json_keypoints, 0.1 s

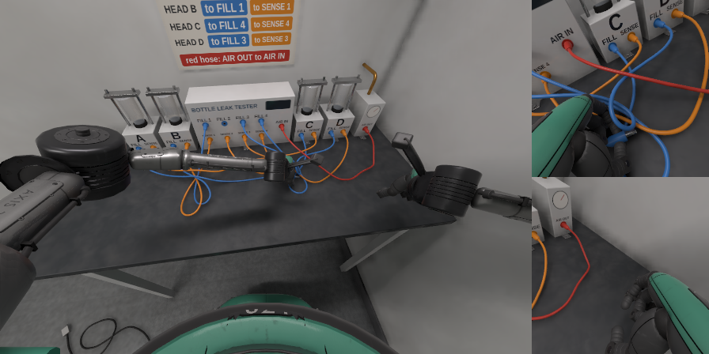R 393 -325 949, 33 19 -93, 49 -87 0, 13, tips 17 27 107, 17 67 108, 6 43 75, -10 40 66, -21 39 59. L 505 -90 848, 0 -29 -96, -100 -2 0, 0, tips 17 -36 105, 19 -58 107, 7 -45 62, -10 -42 57, -22 -42 51. Base. Head 0 47. Camera 108 0 1351, 63 0 -78, 0 -100 0
{"right": {"points": [354.1, -347.2, 1060.5, 385.4, -310.3, 949.5, 401.6, -339.2, 949.4], "thumb": [16.9, 27.1, 106.6], "index": [17.2, 67.0, 108.0], "middle": [6.0, 43.5, 74.6], "ring": [-9.9, 40.4, 65.5], "little": [-21.0, 38.9, 59.4]}, "left": {"points": [504.4, -54.8, 962.8, 494.7, -90.2, 848.1, 514.7, -89.9, 848.0], "thumb": [17.2, -36.5, 104.8], "index": [18.6, -58.0, 106.8], "middle": [6.8, -45.1, 62.4], "ring": [-10.0, -41.7, 56.7], "little": [-21.7, -41.7, 51.2]}, "base": [0.0, 0.0, 0.000], "head": [0.001, 0.821]}

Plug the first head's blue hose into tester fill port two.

{"right": {"points": [354.3, -347.2, 1060.4, 385.5, -310.1, 949.4, 401.9, -339.2, 949.3], "thumb": [17.0, 27.0, 106.6], "index": [16.7, 67.1, 107.9], "middle": [6.7, 43.3, 74.6], "ring": [-10.0, 40.4, 65.1], "little": [-21.4, 39.2, 58.6]}, "left": {"points": [502.7, -47.0, 965.4, 492.8, -82.3, 850.7, 512.8, -82.0, 850.7], "thumb": [20.8, -56.5, 91.5], "index": [23.1, -36.9, 93.3], "ring": [-10.0, -42.6, 55.8], "little": [-21.0, -40.8, 51.7]}}
